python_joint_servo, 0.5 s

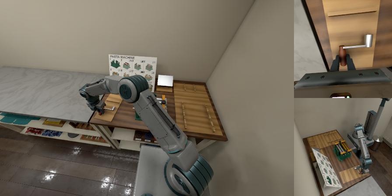R joints -47 55 28 71 -26 61 83, 358 565 25, 0 0 -100, -10 -100 0, 20. Torso joints 509. Base. Camera 1 162 658, 65 9 -75, 14 -99 0
arm.servo_j([-0.817, 0.960, 0.493, 1.231, -0.459, 1.057, 1.449])
arm.gripper.move(0.020)
torso.move(0.509)
base.move(0.000, 0.000, 0.000)

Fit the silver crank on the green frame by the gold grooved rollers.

arm.servo_j([-0.774, 0.879, 0.484, 1.293, -0.420, 1.066, 1.611])
arm.gripper.move(0.000)
torso.move(0.508)
